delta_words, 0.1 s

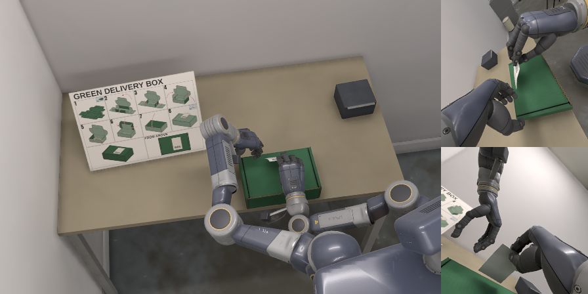R 119 1561 937, -13 47 87, -7 -88 47, 0, tips 16 43 122, 21 52 126, 7 52 125, -11 43 119, -27 47 109. L 9 1592 968, -9 100 -1, -92 -9 -38, 45, tips 15 -17 124, 21 -77 125, 4 -77 125, -12 -78 122, -28 -79 109. Base. Camera 2539, -4 84 54, 100 5 0

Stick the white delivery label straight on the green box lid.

R left 1 tipaway 0t503530483i497472484m498486491r500500500l500500500 L near 1 tipaway 0 open 1t500500500i500500500m500500500r500500500l500500500 B500500500
